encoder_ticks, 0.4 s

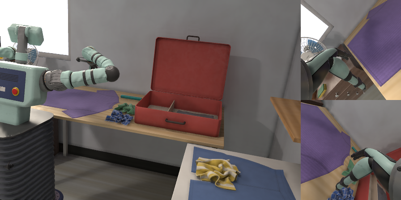R joints 62 96 -21 134 116 -97 85, 428 -265 284, 0 0 -100, 100 9 0, 81, tips 13 -10 103, 18 89 104, 3 90 105. L joints 19 99 4 129 99 -79 73, 447 341 210, 0 0 -100, -100 0 0, 81, tips 13 10 103, 18 -89 104, 3 -89 105. Torso joints 189. Base. Camera -1220 -1164 748, 91 27 -31, 30 -95 8
2758,3140,1806,3572,3363,943,3012,81,13,-10,103,18,89,104,3,90,105,2267,3175,2088,3521,3172,1144,2876,81,13,10,103,18,-89,104,3,-89,105,189,0,0,2048

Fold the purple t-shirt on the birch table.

2733,3145,1814,3556,3351,965,2985,81,13,-10,103,18,89,104,3,90,105,2338,3173,2021,3522,3172,1131,2889,81,13,10,103,18,-89,104,3,-89,105,189,-33,49,2089
